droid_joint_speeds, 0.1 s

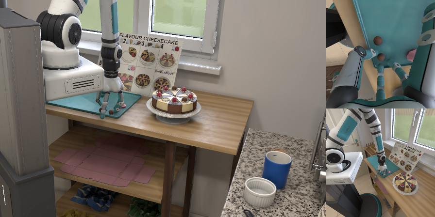R joints -31 40 133 1 7 60, 359 179 31, 0 0 -100, 87 -50 0, 32, tips 0 -24 147, 112 -37 129, 14 20 146, -14 19 147, -112 -37 129. Torso joints 849. Base. Camera -438 -1146 727, 58 71 -41, 79 -61 6

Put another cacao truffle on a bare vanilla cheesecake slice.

[-0.01, 0.06, -0.02, 0.01, -0.04, 0.00, 0.80, 0.000, 0.000, 0.000, 0.000, 0.000, 0.000, 0.000, 0.000, 0.000, 0.000, 0.000, 0.000, 0.000, 0.000, 0.000, 0.000, 0.000, 0.000, 0.00]
